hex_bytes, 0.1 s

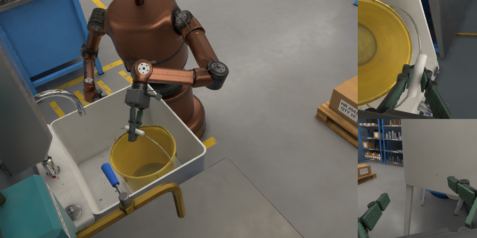R -469 1325 1347, 75 7 -65, -59 -35 -73, 138. L -289 989 881, -18 59 -78, -31 -79 -53, 13. Camera 1918, -8 72 69, 99 11 0

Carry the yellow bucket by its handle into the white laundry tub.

8008008008008008000007F88077F18008008009E9
